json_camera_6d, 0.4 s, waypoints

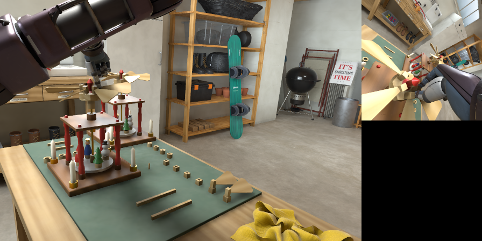R -246 -107 813, 15 92 36, -23 -32 92, 1, tips 13 30 105, 13 50 106, 6 37 55, -8 35 49, -18 34 44. Base. Camera 422, 6 -96 -26
{"arm": {"position": [-0.246, -0.107, 0.813], "rotation": [-0.961, 0.219, -0.168, -0.234, -0.321, 0.918], "gripper": 0.001, "thumb": [0.013, 0.030, 0.105], "index": [0.013, 0.050, 0.106], "middle": [0.006, 0.037, 0.055], "ring": [-0.008, 0.035, 0.049], "little": [-0.018, 0.034, 0.044]}, "base": [0.000, 0.000, 0.000]}

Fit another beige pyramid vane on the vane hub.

{"arm": {"position": [-0.246, -0.106, 0.810], "rotation": [-0.979, 0.191, -0.073, -0.133, -0.321, 0.938], "gripper": 0.000, "thumb": [0.016, 0.040, 0.102], "index": [0.015, 0.040, 0.103], "middle": [0.005, 0.037, 0.055], "ring": [-0.009, 0.036, 0.049], "little": [-0.018, 0.034, 0.044]}, "base": [0.000, 0.000, 0.000]}
